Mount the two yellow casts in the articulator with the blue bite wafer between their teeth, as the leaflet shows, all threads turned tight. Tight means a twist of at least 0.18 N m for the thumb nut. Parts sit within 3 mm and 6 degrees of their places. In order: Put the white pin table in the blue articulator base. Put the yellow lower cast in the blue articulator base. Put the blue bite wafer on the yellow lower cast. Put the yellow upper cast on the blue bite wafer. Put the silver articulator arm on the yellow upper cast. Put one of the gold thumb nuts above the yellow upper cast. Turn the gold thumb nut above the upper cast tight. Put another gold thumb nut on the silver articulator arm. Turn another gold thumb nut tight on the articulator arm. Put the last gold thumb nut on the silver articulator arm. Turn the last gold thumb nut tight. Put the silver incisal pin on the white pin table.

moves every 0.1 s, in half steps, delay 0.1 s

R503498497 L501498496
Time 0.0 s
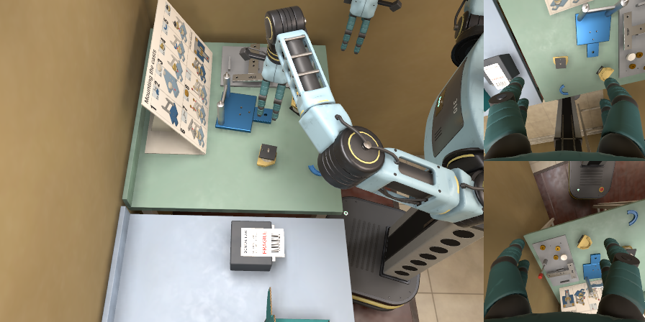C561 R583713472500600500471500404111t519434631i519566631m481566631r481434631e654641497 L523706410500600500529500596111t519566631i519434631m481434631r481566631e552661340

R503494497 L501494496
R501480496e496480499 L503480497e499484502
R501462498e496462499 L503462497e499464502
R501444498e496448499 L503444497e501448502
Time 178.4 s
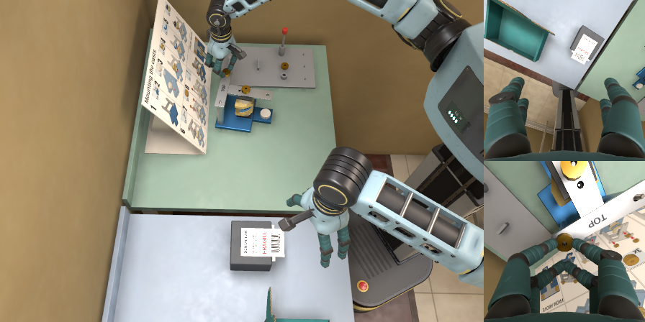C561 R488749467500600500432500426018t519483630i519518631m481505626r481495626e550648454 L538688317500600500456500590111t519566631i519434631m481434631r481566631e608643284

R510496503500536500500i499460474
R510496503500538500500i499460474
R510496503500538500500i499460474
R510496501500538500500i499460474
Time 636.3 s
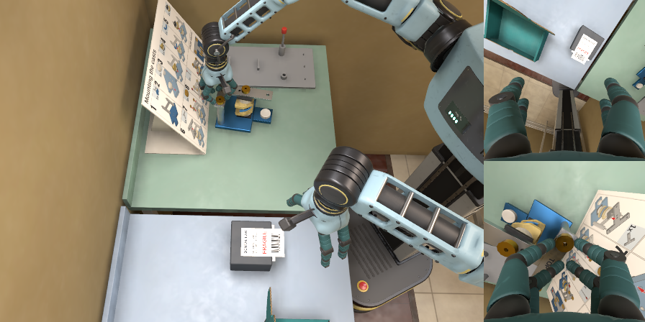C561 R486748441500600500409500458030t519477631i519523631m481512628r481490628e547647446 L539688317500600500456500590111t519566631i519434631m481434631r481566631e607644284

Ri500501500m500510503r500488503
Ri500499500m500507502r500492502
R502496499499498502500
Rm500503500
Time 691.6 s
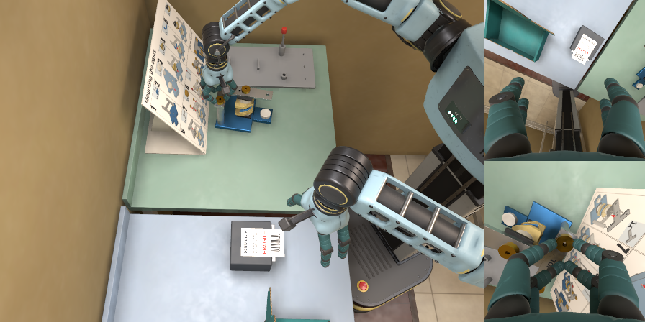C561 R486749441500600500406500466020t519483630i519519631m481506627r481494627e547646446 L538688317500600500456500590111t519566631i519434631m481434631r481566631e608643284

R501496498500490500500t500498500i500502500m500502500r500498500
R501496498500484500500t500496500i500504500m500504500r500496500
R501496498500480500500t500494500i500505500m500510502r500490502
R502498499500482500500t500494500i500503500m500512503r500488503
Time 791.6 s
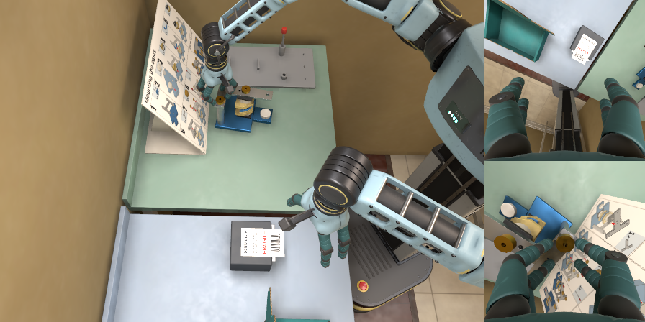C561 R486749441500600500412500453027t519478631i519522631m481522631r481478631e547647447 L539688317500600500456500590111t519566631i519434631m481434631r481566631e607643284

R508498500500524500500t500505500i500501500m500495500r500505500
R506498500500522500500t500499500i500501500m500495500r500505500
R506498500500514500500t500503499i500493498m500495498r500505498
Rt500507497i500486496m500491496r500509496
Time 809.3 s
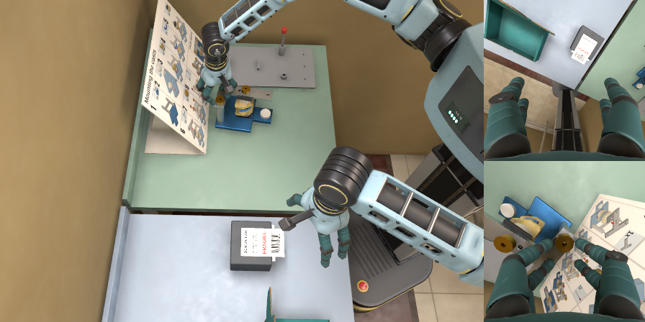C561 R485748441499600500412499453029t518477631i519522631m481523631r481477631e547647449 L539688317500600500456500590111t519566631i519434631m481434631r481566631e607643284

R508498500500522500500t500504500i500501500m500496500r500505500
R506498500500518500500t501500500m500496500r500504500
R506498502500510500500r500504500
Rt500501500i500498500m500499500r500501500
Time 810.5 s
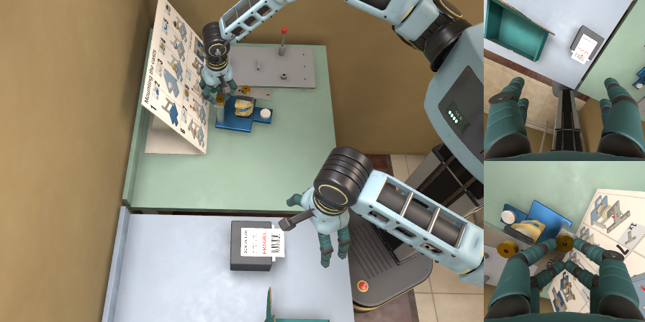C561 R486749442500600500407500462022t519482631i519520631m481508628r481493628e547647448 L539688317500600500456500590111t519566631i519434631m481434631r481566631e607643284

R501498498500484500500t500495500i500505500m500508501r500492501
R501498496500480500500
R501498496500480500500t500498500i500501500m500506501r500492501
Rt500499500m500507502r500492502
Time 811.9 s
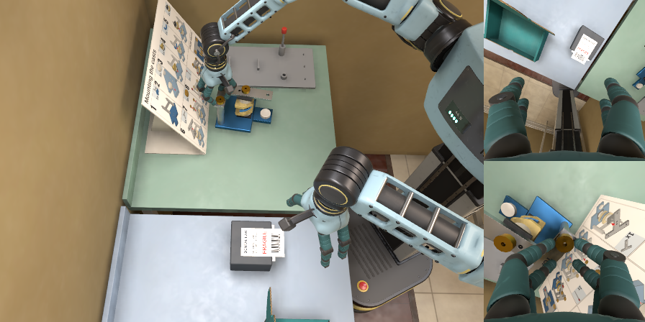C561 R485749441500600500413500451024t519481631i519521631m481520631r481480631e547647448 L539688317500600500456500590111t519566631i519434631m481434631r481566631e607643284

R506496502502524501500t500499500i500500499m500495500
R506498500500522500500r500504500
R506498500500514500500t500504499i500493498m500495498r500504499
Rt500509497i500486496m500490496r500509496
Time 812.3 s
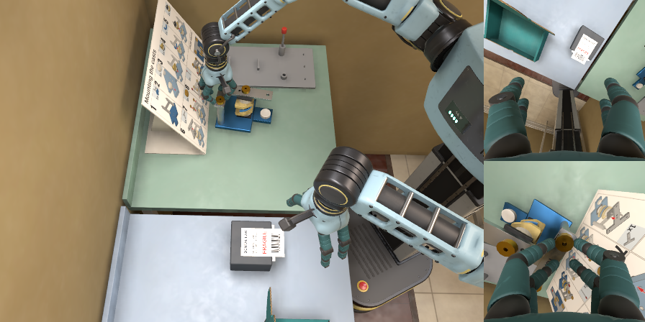C561 R486748441500600500407500463023t519480631i519520631m481514631r481485631e547647448 L539688317500600500456500590111t519566631i519434631m481434631r481566631e607643284

Rt500512496i500482494m500486494r500513494
Rm500489495
Rt500511496i500483494m500492497r500508497
Rm500495498r500505498
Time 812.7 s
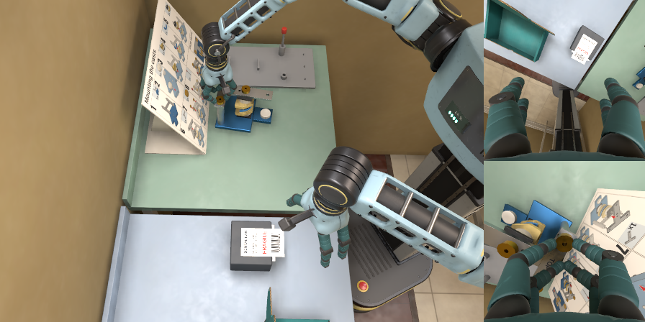C561 R486749442500600500407500463019t519482631i519518631m481505627r481493627e547647447 L538688317500600500456500590111t519566631i519434631m481434631r481566631e607643284

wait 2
R504496499500498500500t500506498i500491497m500497499r500503499
R502496499500496500500t500499500i500499500m500500499r500501500
R502498499500490500500t500498500i500502500m500502500r500498500
R501498498500484500500t500496500i500504500m500504500r500496500
R502498499500480500500t500495500i500506500m500511502r500490501
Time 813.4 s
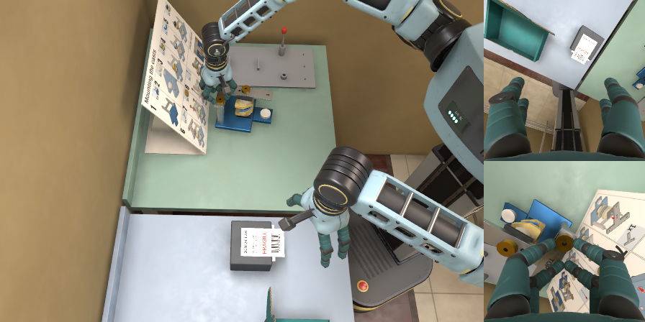C561 R486748441500600500409500459024t519480631i519521631m481507628r481491628e547647448 L539688317500600500456500590111t519566631i519434631m481434631r481566631e607643284

R501498498499480502500t500495500i500506500m500513502r500488502
Rt500498500i500502500m500512503r500489503
Rm500509502r500492502
R503496497500498500500
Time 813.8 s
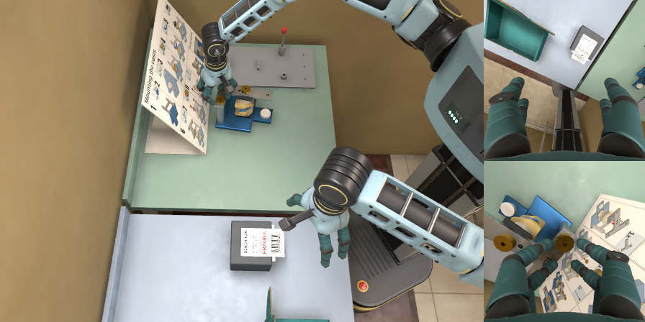C561 R485749441500600500413500451033t519476631i519525631m481519630r481481630e547647448 L539688317500600500456500590111t519566631i519434631m481434631r481566631e607643284

Ri500499500r500497501
Rr500498501
R504498499m500501500
hold
Rt500505500i500494500m500496500r500505500
R504498501500504500500t500509500i500490500
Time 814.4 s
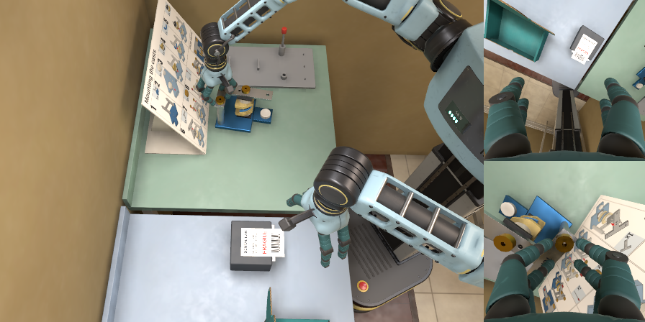C561 R485749441500600500413500451032t519476631i519524631m481523631r481476631e547647448 L539688317500600500456500590111t519566631i519434631m481434631r481566631e607643284

R504498499500508500500t500504500i500495500r500505500
R506498500500516500500i500501500m500496500r500505500
R508498500500524500500t500499500i500501499m500496500r500505500
R508498502500522500500
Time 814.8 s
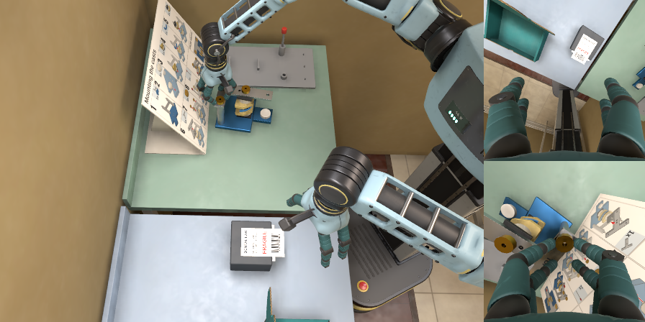C561 R486749441500600500410500456024t519480631i519521631m481518631r481482631e547647448 L539688317500600500456500590111t519566631i519434631m481434631r481566631e607643284

Rt500503500i500494499r500503499
R504498499500506500500t500507498i500488497m500492497r500508497
Rt500511496i500482494m500487494r500514494
Rt500511496i500482494m500487494r500513494
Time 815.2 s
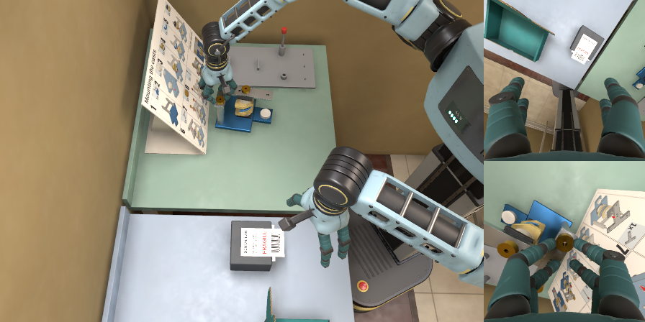C561 R486749442500600500407500464021t519482631i519519631m481513630r481488630e547647448 L538688317500600500456500590111t519566631i519434631m481434631r481566631e607643284

Rt500511496i500482494r500510496
Rm500494498
Rr500505498
hold
Rt500508497i500486495m500496498r500504498
R504498499502498501500t500503499i500495498m500499499r500501499
R504498499502494501500t500499500i500501500m500501500r500499500
R502498499500488500500t500497500i500503500m500503500r500497500
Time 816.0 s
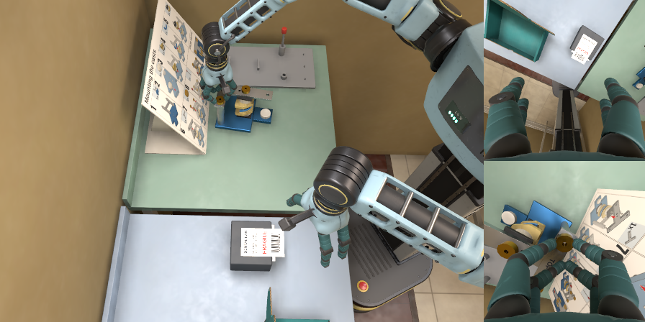C561 R486749442500600500407500463021t519482631i519519631m481508627r481494627e547646447 L538688317500600500456500590111t519566631i519434631m481434631r481566631e608643284

R501498498500484500500t500495500i500505500m500505500r500495500
R501498498500482500500t500493500i500505500m500511502r500487502
R501496498500482500500t500497500m500512503r500487503
Ri500501500m500510503r500488503
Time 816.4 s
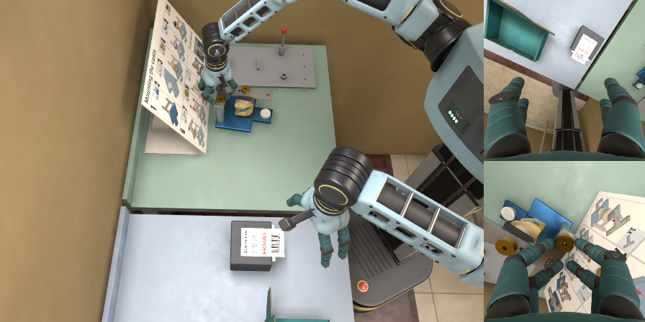C561 R486749441500600500410500456029t519477631i519523631m481512628r481489628e547647448 L539688317500600500456500590111t519566631i519434631m481434631r481566631e607643284

Ri500499500m500507502
Rr500495501
hold
hold
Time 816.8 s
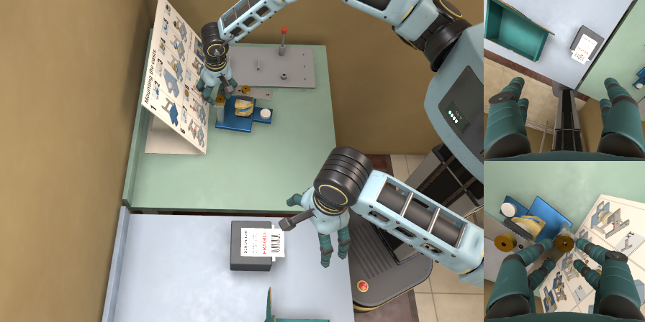C561 R485748441500600500413500451031t519476631i519524631m481523631r481477631e547647448 L539688317500600500456500590111t519566631i519434631m481434631r481566631e607643284

R504498499499502502500t500504501i500495500m500496501r500504501
R504498499500506500500t500504500r500504500
R506498500500516500500t500504500i500495500m500496500r500505500
R508498500500524500500t500505500i500495500m500495500r500505500
R508498500500522500500t500505500i500500499m500495500r500505500
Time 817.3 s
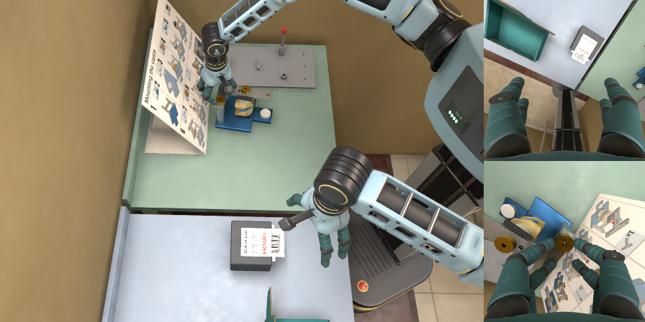C561 R486749441500600500410500456024t519480631i519520631m481519631r481481631e547647448 L539688317500600500456500590111t519566631i519434631m481434631r481566631e607643284

R506498500500514500500t500501499i500497499m500497499r500502499
Rt500504498i500490496m500493497r500507497
Rt500508497i500483494m500488495r500512495
Rt500510496i500482493m500487494r500513494
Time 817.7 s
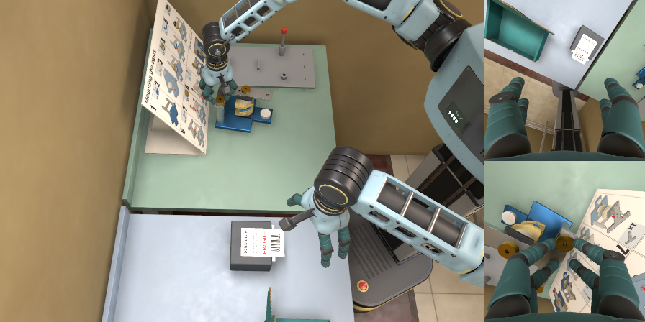C561 R486749441500600500407500464021t519482631i519519631m481513630r481486630e547647447 L539688317500600500456500590111t519566631i519434631m481434631r481566631e607643284

Rt500510497i500482494m500489496r500510496
Rt500511497
Rm500495498
hold
Rt500508497i500487495m500497498r500504498
R504498499502498501500t500502499i500495499m500499500r500501500
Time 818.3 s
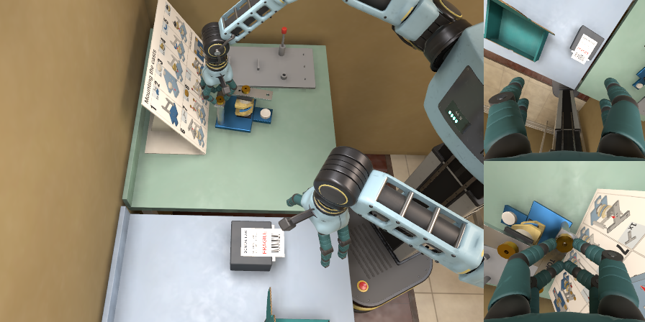C561 R486749441500600500407500464020t519483631i519519631m481506627r481493627e547646447 L539688317500600500456500590111t519566631i519434631m481434631r481566631e608643284

R502498499502496501500t500499500i500501500m500501500r500499500
R502498499500490500500t500497500i500503500m500503500r500497500
R501498498500484500500t500495500i500505500m500505500r500495500
R501498498500480500500t500494500i500506500m500512502r500489502
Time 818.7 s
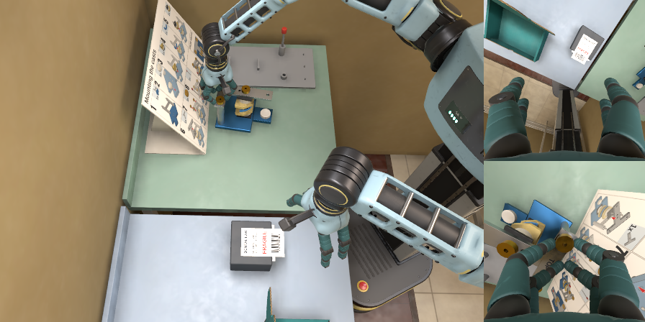C561 R486749441500600500409500459026t519479631i519522631m481508627r481491627e547647447 L539688317500600500456500590111t519566631i519434631m481434631r481566631e607643284

R500498500499480502500t500496500i500504500m500513503r500488503
Rt500499500i500501500m500512503r500489503
Ri500499500
R504496499500498500500r500496501
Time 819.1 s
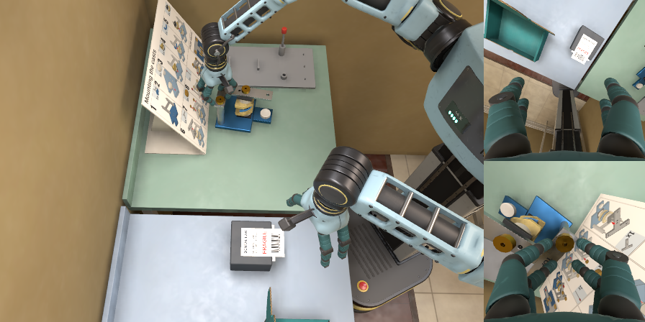C561 R485749441500600500413500452032t519476631i519525631m481521630r481479630e547647448 L538688317500600500456500590111t519566631i519434631m481434631r481566631e607643284

Rm500502501
Rr500498501
Rm500501500
Rm500501500
Rt500505500i500494500m500495500r500505500
R504498499500504500500m500495500
R504498499500508500500r500505500
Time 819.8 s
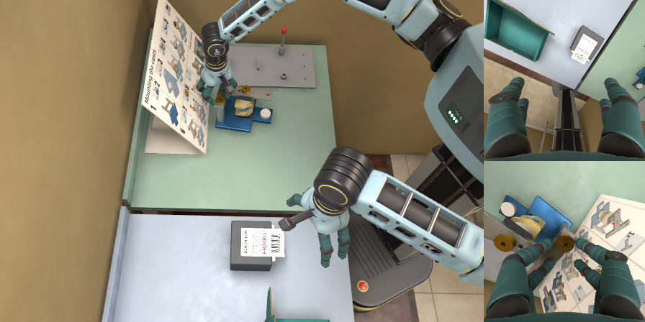C561 R485749441500600500413500451027t519478631i519522631m481522631r481478631e547647448 L539688317500600500456500590111t519566631i519434631m481434631r481566631e607643284

R506498500500516500500t500505500i500499500m500495500r500505500
R506498500500524500500t499500500i500498499m500498500r500503500
R506498500500522500500t500504499i500492497m500494498r500506498
R506498500502514501500t500507497i500485495m500489496r500511496
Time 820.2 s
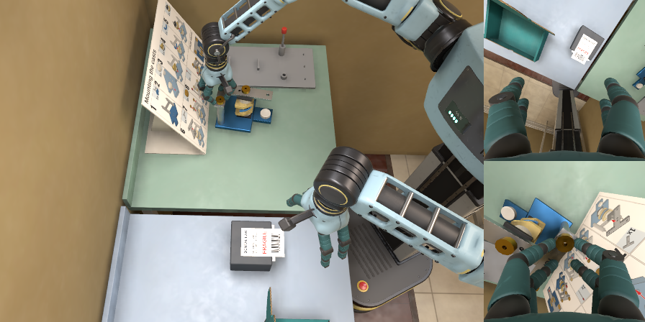C561 R486749441500600500409500459023t519481631i519521632m481517631r481483631e547647448 L539688317500600500456500590111t519566631i519434631m481434631r481566631e607643284

Rt500511496i500482493m500486494r500514494
R504496499500502500500i500483494
Rt500511497i500482494m500492497r500507497
Rm500495498
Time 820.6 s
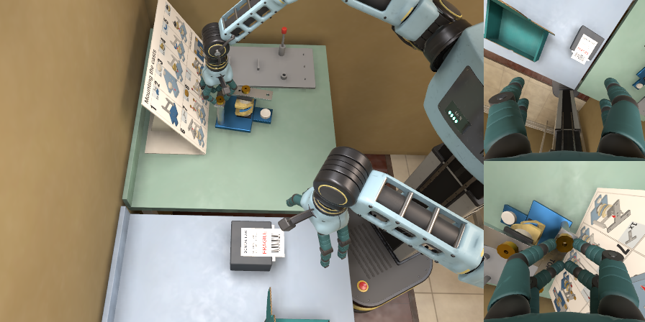C561 R486749442500600500407500464020t518482630i519519631m481507627r481494627e547646447 L538688317500600500456500590111t519566631i519434631m481434631r481566631e607643284

hold
hold
R502498499500498500500t500508497i500486495m500497499r500504499
R502498499500496500500t500503499i500495499m500499500r500501500
R502498499500488500500t500499500i500501500m500501500r500499500
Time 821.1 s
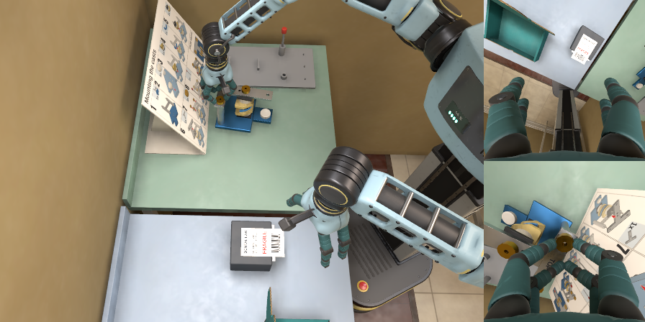C561 R486749442500600500407500464020t519482631i519519631m481507627r481493627e547647447 L539688317500600500456500590111t519566631i519434631m481434631r481566631e608643284

R501498498500484500500t500497500i500503500m500503500r500497500
R501498498500480500500t500495500i500505500m500505500r500495500
R501498498499482502500t500494500i500506499m500511502r500489502
Rt500496500i500503500m500512503r500488503
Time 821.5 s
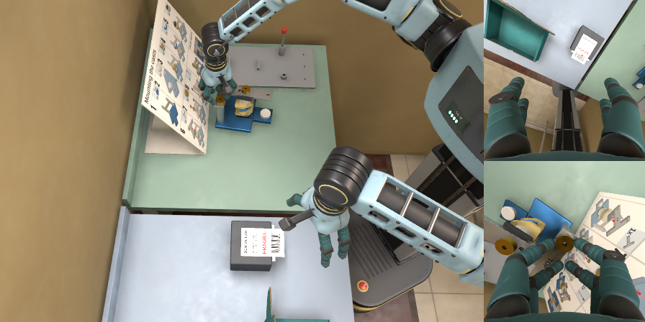C561 R486749441500600500411500455027t519478631i519522631m481510627r481490628e547647447 L539688317500600500456500590111t519566631i519434631m481434631r481566631e607643284

Rt500499500i500501500m500511503r500489503
R504496499502498501500i500499500m500508502
Rr500495501
hold
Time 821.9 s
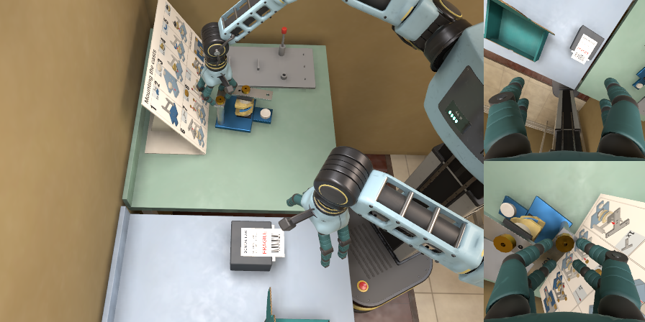C561 R485749441500600500412500452032t519476631i519525631m481521630r481479631e547647448 L539688317500600500456500590111t519566631i519434631m481434631r481566631e607643284

R502498499500500500500
hold
hold
R504496499500502500500t500505500i500495500m500496500r500504500
R506496500500508500500
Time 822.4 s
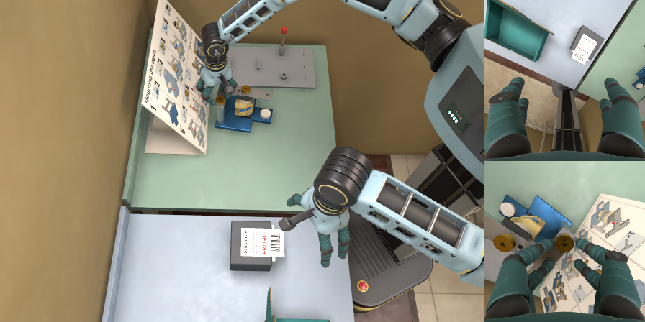C561 R485749441500600500412500452031t519476631i519524631m481523631r481477631e547647447 L538688317500600500456500590111t519566631i519434631m481434631r481566631e607643284

R506496500500516500500t500505500i500495500r500504500
R508498500500524500500t500505500i500495500m500496500r500504500
R506498500500522500500t500501500i500499500m500496501r500504501e501504502
R506498500500514500500r500504501
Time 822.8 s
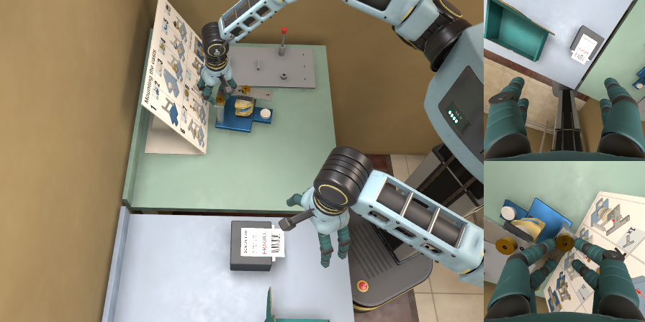C561 R486749442500600500408500461022t519481631i519520632m481518631r481481631e547646447 L539688317500600500456500590111t519566631i519434631m481434631r481566631e607643284

R504498499t500503499i500495498m500499499r500502499
Rt500508498i500489497m500493497r500507497
Rt500512496i500483494m500488494r500512494
Ri500482493m500487494r500513494
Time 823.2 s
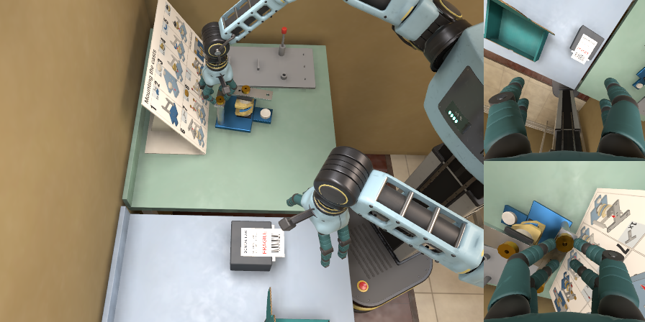C561 R486749442500600500406500465020t518482631i519519631m481514630r481486630e547647448 L538688317500600500456500590111t519566631i519434631m481434631r481566631e607643284

Rt500512495i500482493m500490496r500510496
hold
Rt500512496m500496499r500504499
Rt500509497i500486495m500497499r500503499
Rt500503499i500495498m500499499r500501499
R502496499500496500500t500499500i500501500m500501500r500499500
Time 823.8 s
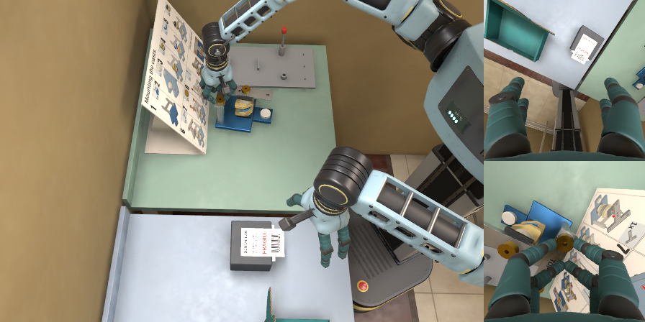C561 R486749442500600500406500465020t519483631i519519631m481507627r481493627e547647448 L539688317500600500456500590111t519566631i519434631m481434631r481566631e607643284

R502496499500490500500t500497500i500503500m500503500r500497500
R501498498500482500500t500495500i500505500m500505500r500495500
R501498498500480500500t500494500i500506500m500511502r500489502
R501498496500480500500t500496500i500503500m500512503r500488503
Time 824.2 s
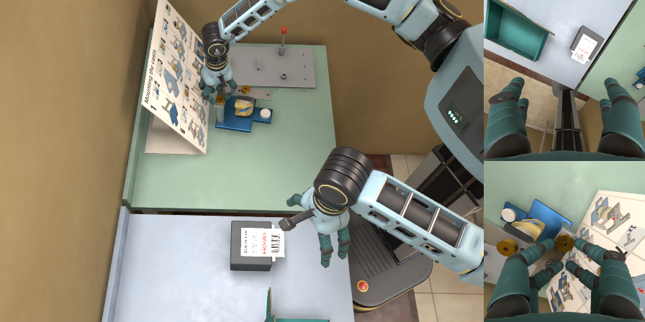C561 R486749441500600500410500457029t519478631i519524631m481511627r481489627e547647448 L539688317500600500456500590111t519566631i519434631m481434631r481566631e607643284

Ri500501500m500511503r500489503
Ri500499500r500492502
Rm500505502
Rm500503501r500497501
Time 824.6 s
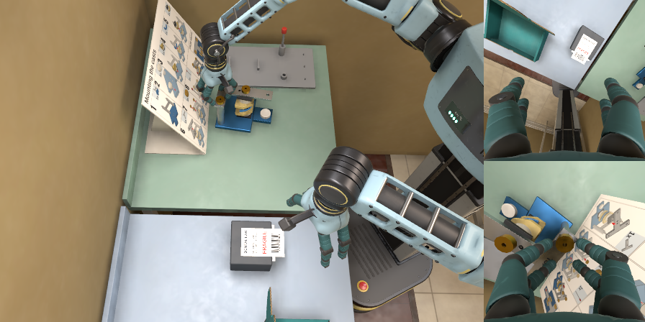C561 R486749441500600500412500452032t519476631i519525631m481521630r481478630e547648448 L539688317500600500456500590111t519566631i519434631m481434631r481566631e607643284

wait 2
R504498501499502502500t500505500i500495500m500496500r500504500
R504498501499506502500
R506498502500516500500t500505500i500495500m500495500r500505500
R508496500500524500500t500505500i500495500m500496500r500505500
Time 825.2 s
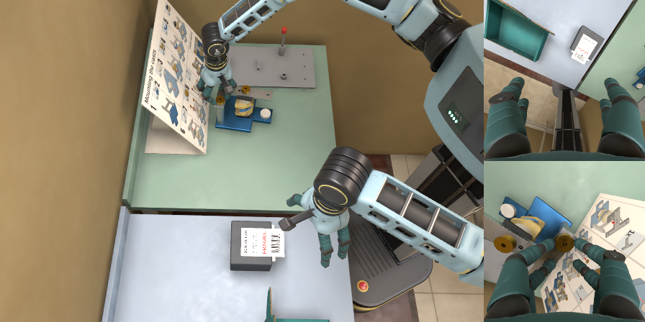C561 R486749441500600500411500455024t519480631i519521631m481520631r481480631e547647448 L539688317500600500456500590111t519566631i519434631m481434631r481566631e607643284

R506496500500520500500t500502500i500499500m500496500r500504500
Rt500501500i500498499m500499500r500501500
R504498499t500504498i500492497m500494498r500505498
Rt500509497i500485495m500489496r500511496
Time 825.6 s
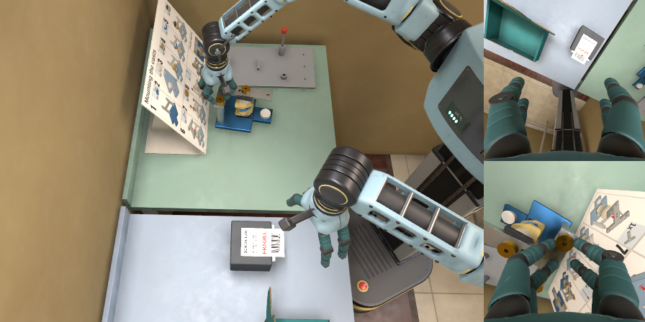C561 R486748442500600500407500463022t518481631i519520631m481517631r481483631e547647448 L539688317500600500456500590111t519566631i519434631m481434631r481566631e607643284

Rt500511495i500482493m500486494r500514494
Rt500510496
Rt500511496i500482493m500493497r500507497
Rt500508498i500487496m500497499r500503499
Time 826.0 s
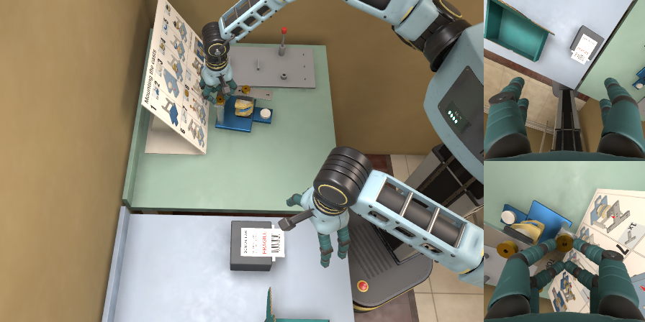C561 R486749442500600500407500463019t518482630i519518631m481506627r481494627e547647448 L538688317500600500456500590111t519566631i519434631m481434631r481566631e607643284

R504496499500498500500t500503499i500495499m500499500r500501500
R502496499500496500500t500499500i500501500m500502500r500498500
R502496499500488500500t500497500i500503500m500504500r500496500
R501498496500482500500t500495500i500505500m500505501r500495501
R501498496502480501500
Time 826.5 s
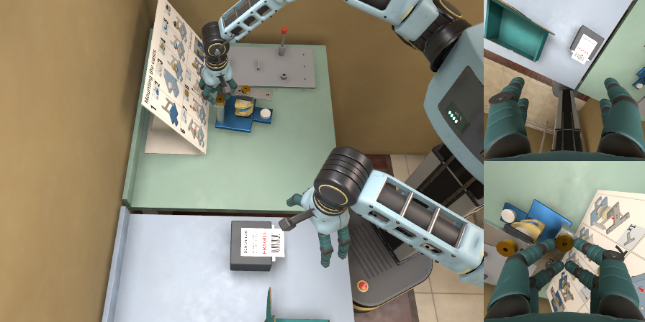C561 R486748441500600500409500458026t518479631i519522631m481510627r481490627e547647448 L539688317500600500456500590111t519566631i519434631m481434631r481566631e608643284

R501498498502482501500t500499500i500502500m500506501r500494501
Rt500499500m500509502r500491502
Rm500510502r500490502
Rm500508503r500492503
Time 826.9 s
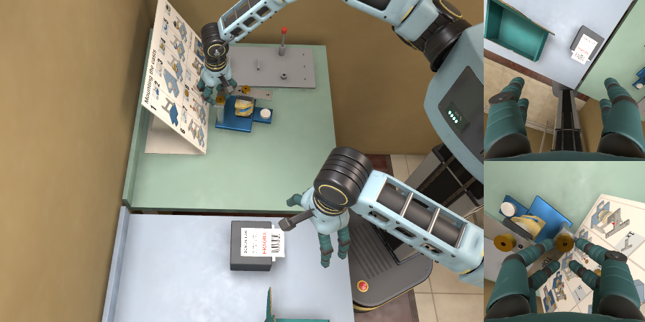C561 R485749441500600500413500451030t518477631i519524631m481517629r481482629e547647448 L538688317500600500456500590111t519566631i519434631m481434631r481566631e607643284

Rm500506502r500494502
hold
hold
R504498499500502500500t500504500i500494499m500496500r500504500
R504498499500506500500i500494499
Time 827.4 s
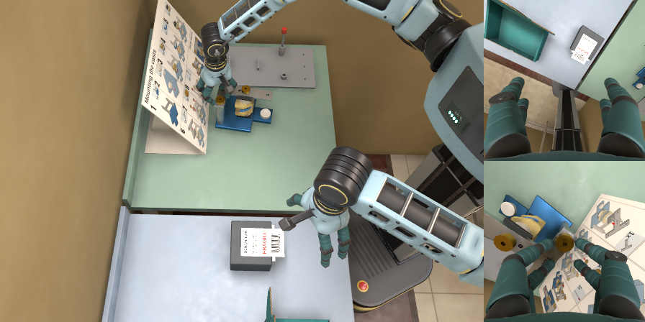C561 R485749441500600500413500451029t518477631i519523631m481522631r481477631e547647448 L539688317500600500456500590111t519566631i519434631m481434631r481566631e607643284

R506498500500516500500i500495500
R508498500500524500500t500504500i500501500m500496500r500504500
R508496500500522500500t500499500i500501500m500496500r500504500
Rt500501500i500497499m500499500r500502500
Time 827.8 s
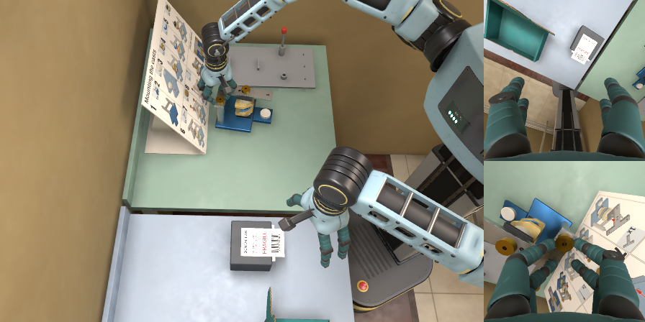C561 R486749442500600500408500461024t518481631i519521631m481517631r481483631e547647448 L539688317500600500456500590111t519566631i519434631m481434631r481566631e607643284

R504498499t500504498i500490497m500493497r500507497
Rt500510497i500483495m500487495r500513495
Rt500511496i500482493m500486494r500514494
Rt500510497i500483494r500510496
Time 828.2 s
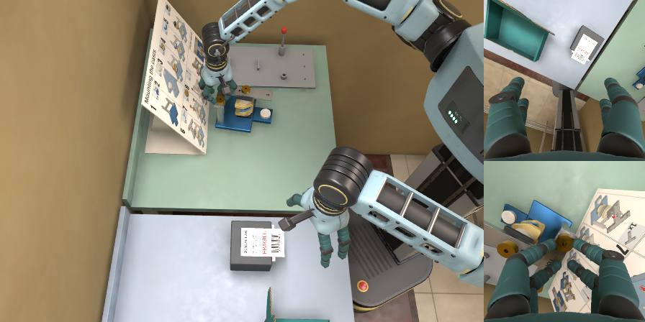C561 R486749441500600500407500463020t518482630i519518631m481507627r481493627e547647448 L538688317500600500456500590111t519566631i519434631m481434631r481566631e607643284

Rm500495498
hold
Ri500483494
Rt500507498i500487496m500497499r500503499
Rt500502500i500496499m500499500r500501500
R504498499499496502500t500499500i500501500m500501500r500499500
R502498499499490502500t500497500i500503500m500503500r500497500
R501498498500482500500t500495500i500504500m500505500r500495500
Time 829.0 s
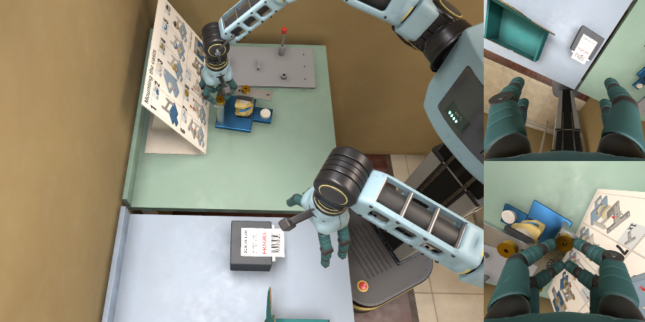C561 R486749442500600500407500462022t519481630i519520631m481507627r481493627e547647448 L539688317500600500456500590111t519566631i519434631m481434631r481566631e608643284

R501498498500480500500t500496500m500504500r500496500
R501498498500480500500t500499500m500504501r500496501
Rt500499500m500509502r500491502
Rm500510503r500490503
